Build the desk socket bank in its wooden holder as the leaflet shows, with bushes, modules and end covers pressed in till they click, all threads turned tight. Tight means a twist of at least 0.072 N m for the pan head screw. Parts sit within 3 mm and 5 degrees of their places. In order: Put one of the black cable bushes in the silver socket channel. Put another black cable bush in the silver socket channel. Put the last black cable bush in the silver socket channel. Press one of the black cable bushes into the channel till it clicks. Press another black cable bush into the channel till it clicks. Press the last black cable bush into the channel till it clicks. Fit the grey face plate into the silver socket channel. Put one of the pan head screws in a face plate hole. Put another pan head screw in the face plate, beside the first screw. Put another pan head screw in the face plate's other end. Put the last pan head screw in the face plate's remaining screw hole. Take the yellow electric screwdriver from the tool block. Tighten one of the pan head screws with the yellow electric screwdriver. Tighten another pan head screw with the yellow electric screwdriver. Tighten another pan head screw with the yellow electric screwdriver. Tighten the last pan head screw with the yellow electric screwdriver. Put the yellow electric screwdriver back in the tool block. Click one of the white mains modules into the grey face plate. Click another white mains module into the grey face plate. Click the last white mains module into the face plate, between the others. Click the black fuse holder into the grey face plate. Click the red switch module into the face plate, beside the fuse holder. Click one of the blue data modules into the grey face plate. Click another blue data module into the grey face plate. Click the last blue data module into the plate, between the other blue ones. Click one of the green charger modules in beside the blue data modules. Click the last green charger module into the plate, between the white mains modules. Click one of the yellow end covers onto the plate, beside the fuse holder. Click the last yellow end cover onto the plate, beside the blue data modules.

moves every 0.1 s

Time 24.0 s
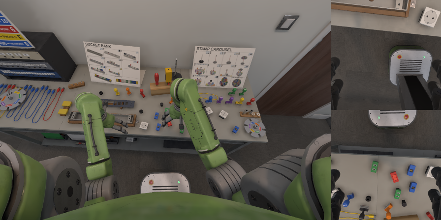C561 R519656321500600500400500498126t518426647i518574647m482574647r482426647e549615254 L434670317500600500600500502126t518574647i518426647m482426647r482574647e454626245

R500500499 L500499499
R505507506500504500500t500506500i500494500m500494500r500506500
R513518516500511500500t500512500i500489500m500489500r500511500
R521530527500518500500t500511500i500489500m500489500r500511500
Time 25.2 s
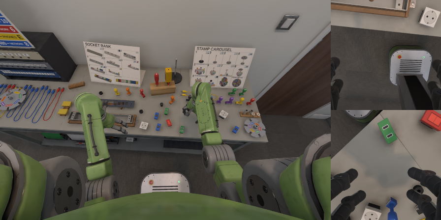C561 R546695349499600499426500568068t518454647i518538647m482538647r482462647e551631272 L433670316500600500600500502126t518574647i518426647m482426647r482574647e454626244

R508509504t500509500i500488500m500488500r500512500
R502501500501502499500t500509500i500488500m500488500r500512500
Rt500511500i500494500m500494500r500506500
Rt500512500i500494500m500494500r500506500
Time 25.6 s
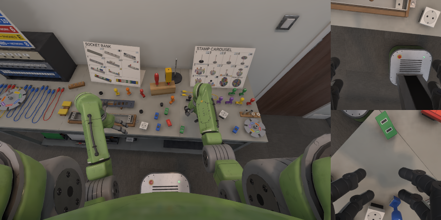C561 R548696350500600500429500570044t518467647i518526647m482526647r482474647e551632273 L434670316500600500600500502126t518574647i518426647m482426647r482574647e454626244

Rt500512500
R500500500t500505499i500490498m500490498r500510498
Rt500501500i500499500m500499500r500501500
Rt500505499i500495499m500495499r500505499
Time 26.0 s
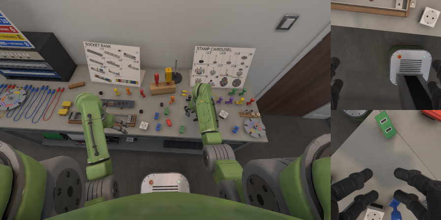C561 R547696350500600500429500570030t518474646i518520646m482520646r482480646e551632273 L433670316500600500600500502126t518574647i518426647m482426647r482574647e454626244

Rt500503501i500503501m500503501r500497501e500499500 Le500506502
Rt500502500
Re500499501 Le499507502
Ri500502500m500502500r500498500
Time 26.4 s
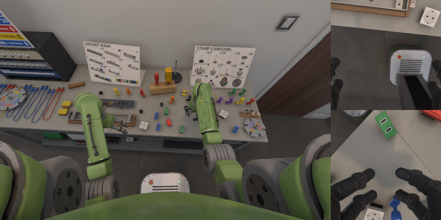C561 R547696350500600500429500570029t518477646i518522647m482522647r482478647e551631273 L434669316500600500600500502126t518574647i518426647m482426647r482574647e454627245

hold
hold
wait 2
B501505499
B503513499
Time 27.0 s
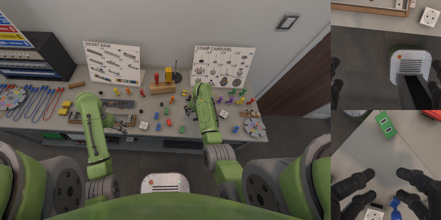C561 R547696350500600500429500570030t518477646i518523647m482523647r482477647e550631273 L433669316500600500600500502126t518574647i518426647m482426647r482574647e453628245

B505522498
B507531497
B509539495
B511546495
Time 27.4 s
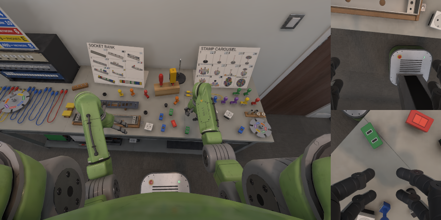C561 R546696351500600500429500570030t518477646i518523647m482523647r482477647e549631274 L432669317500600500600500502126t518574647i518426647m482426647r482574647e452628246

B513552494
L500500499 B514557494
B515561493
B515564493
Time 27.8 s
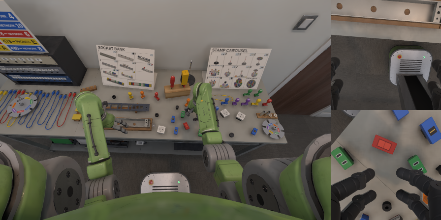C561 R547696351500600500429500570030t518477646i518523647m482523647r482477647e551631273 L433669317500600500600500502126t518574647i518426647m482426647r482574647e453628245

B516566492
B516566493
B515565493
B514563493
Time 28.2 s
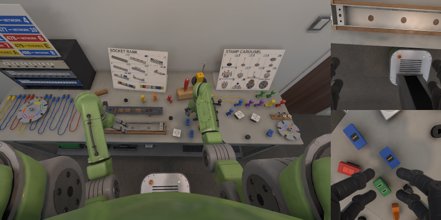C561 R548696350500600500429500570030t518477646i518523647m482523647r482477647e552631273 L434669316500600500600500502126t518574647i518426647m482426647r482574647e454628245

B514559493
B513554494
B512548495
B510541495
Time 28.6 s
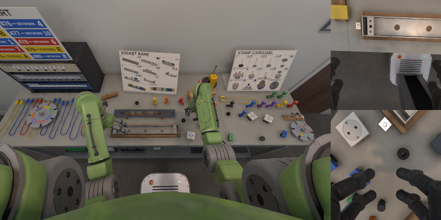C561 R548695350500600500429500570030t518477646i518523647m482523647r482477647e552631273 L434669316500600500600500502126t518574647i518426647m482426647r482574647e455628245

B508534496
B506526497
B504517498
B502508499
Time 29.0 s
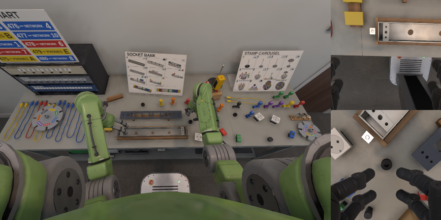C561 R548696350501600500429500570030t518477646i518523647m482523647r482477647e553631273 L434669316500600500600500502126t518574647i518426647m482426647r482574647e455628245

hold
hold
hold
hold
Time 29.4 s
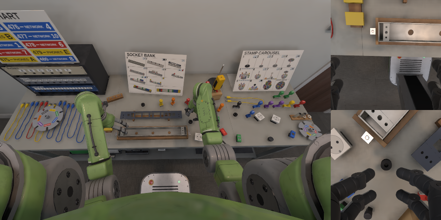C561 R547696350500600500429500570030t518477646i518523647m482523647r482477647e550631273 L433669316500600500600500502126t518574647i518426647m482426647r482574647e453628245

hold
R497517499
R498534499500499500500
R499540499
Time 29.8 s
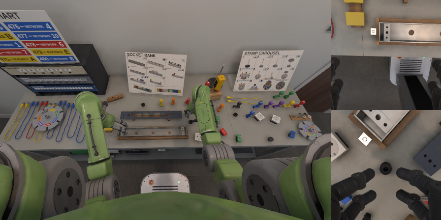C561 R547703350500600499428501570030t518477646i518523647m482523647r482477647e551632274 L434669316500600500600500502126t518574647i518426647m482426647r482574647e454628245

R501535500501499500500
R501522499
hold
hold
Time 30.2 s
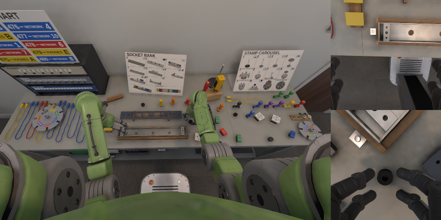C561 R547712350500600500428500569030t518477646i518523647m482523647r482477647e551634275 L433669316500600500600500502126t518574647i518426647m482426647r482574647e453628245

hold
hold
hold
hold
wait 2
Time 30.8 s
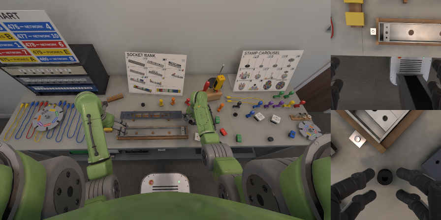C561 R547712350500600500428500569030t518477646i518523647m482523647r482477647e551634275 L433669316500600500600500502126t518574647i518426647m482426647r482574647e453628245

R501505499
R502512499
R501514499
R501512499
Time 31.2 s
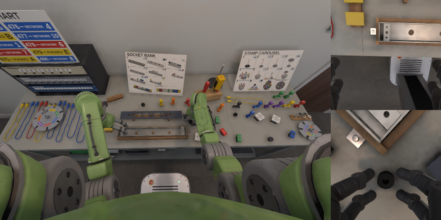C561 R547716350500600500428500569030t518477646i518523647m482523647r482477647e551635276 L434669316500600500600500502126t518574647i518426647m482426647r482574647e453628245

R500507499
hold
hold
hold
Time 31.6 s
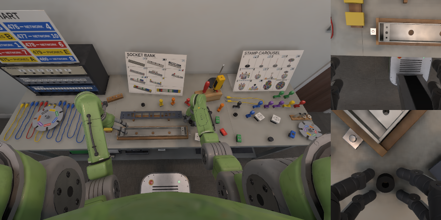C561 R547718350500600500428500569030t518477646i518523647m482523647r482477647e551635276 L434669316500600500600500502126t518574647i518426647m482426647r482574647e453628245

hold
Rt500502500i500497500m500497500r500503500
Rt500505500i500495500m500495500r500505500
Ri500495500m500495500r500505500
Rt500505500i500495500m500495500r500505500
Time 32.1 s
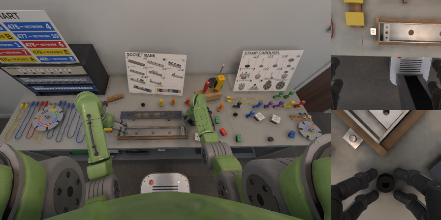C561 R547718350500600500428500569021t518482646i518518647m482518647r482482647e551635276 L434669316500600500600500502126t518574647i518426647m482426647r482574647e453628245

Rt500505500i500495500m500495500r500505500
Rt500504500i500495500m500495500r500505500
Rt500505500i500495500m500495500r500505500
Rt500504500i500495500m500495500r500505500
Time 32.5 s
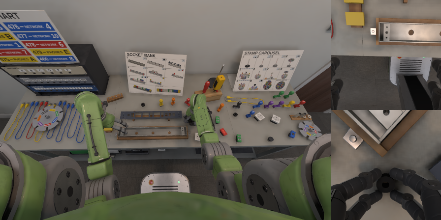C561 R547718350500600500428500569009t518488646i518513647m482513647r482487647e551635276 L434669316500600500600500502126t518574647i518426647m482426647r482574647e453628245

Rt500505500i500495500m500495500r500505500
Rt500505500i500494500m500494500r500506500
Rt500505500i500494500m500494500r500506500
R500497499t500503500i500497499m500496499r500502499
